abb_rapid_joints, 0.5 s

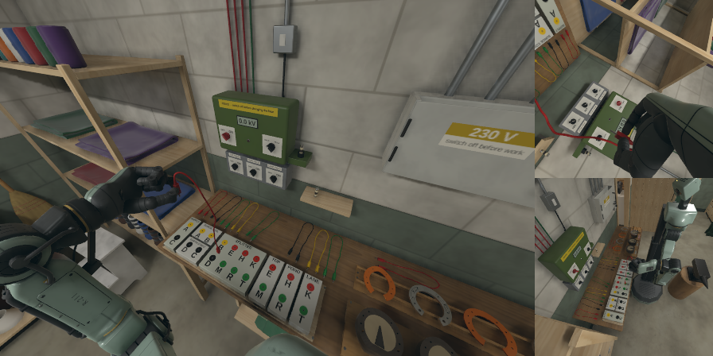R joints 4 39 132 -83 -97 -75, 432 -276 541, -56 -81 -17, 82 -57 0, 0, tips 23 43 129, 24 68 131, 8 54 76, -14 51 68. Torso joints 646. Base. Head -62 38. Camera 71 -76 839, 37 -70 -62, -88 -47 0
MoveAbsJ [3.5,39.0,132.0,-82.5,-96.7,-75.0], vmax, fine, tool0;
g_MoveTo 0.0;
Set_thumb [22.8,43.0,128.8];
Set_index [24.5,67.9,131.3];
Set_middle [8.3,53.6,76.4];
Set_ring [-13.6,51.1,67.9];
Set_torso [645.7];
Set_base [0.0,0.0,0.0];
Set_head [-62.0,38.0];

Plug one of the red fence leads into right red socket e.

MoveAbsJ [3.5,37.9,132.1,-82.5,-96.5,-74.0], vmax, fine, tool0;
Set_thumb [26.8,68.9,112.6];
Set_index [30.4,42.9,112.3];
Set_middle [8.3,53.6,76.3];
Set_ring [-13.6,51.1,68.7];
